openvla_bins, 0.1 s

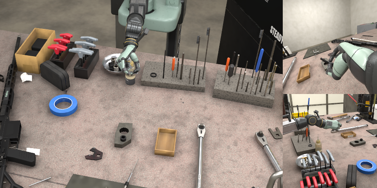R -33 -82 1834, 37 93 -7, -75 25 -61, 1, tips 17 34 106, 20 56 109, 6 45 63, -10 43 56. Camera 1297, 3 -77 -64

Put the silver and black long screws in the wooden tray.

136 142 117 124 110 130 1 128 128 128 128 128 128 128 128 128 128 128 128
